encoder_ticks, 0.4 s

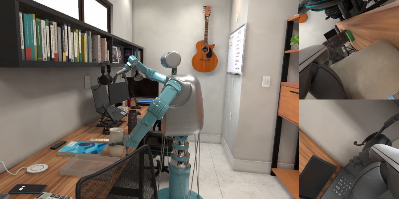R joints 110 41 -70 102 72 -97 57, 536 -184 1185, 0 0 -100, 100 0 0, 96, tips 15 -12 123, 21 106 124, 4 106 125. L joints 44 78 -90 99 28 42 -58, 420 297 836, 91 -31 -26, 32 95 0, 96, tips 15 21 118, 21 -115 119, 4 -115 120. Torso joints 297. Camera -15 1672 1344, 16 -98 -15, -99 -16 2
3296,2512,1250,3209,2870,950,2696,96,15,-12,123,21,106,124,4,106,125,2545,2932,1020,3173,2369,2524,1385,96,15,21,118,21,-115,119,4,-115,120,297

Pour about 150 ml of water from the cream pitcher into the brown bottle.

3296,2512,1250,3209,2870,950,2696,96,15,-12,123,21,106,124,4,106,125,2544,2932,1020,3174,2369,2524,1384,94,15,10,124,21,-98,126,4,-102,126,297
